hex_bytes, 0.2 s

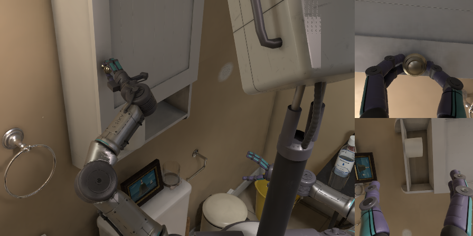R 261 887 973, -93 0 36, 0 -100 0, 83, tips 0 -50 96, 8 49 97, -8 49 97. L -154 564 980, -56 0 83, -1 100 0, 23, tips 0 19 97, 8 -16 97, -8 -14 97. Camera 937, 3 59 81, 100 -5 0

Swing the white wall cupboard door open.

800800800800800800000800800800800800800800800800800800800800800800FFF80074D7978008D97AA8008B77A8
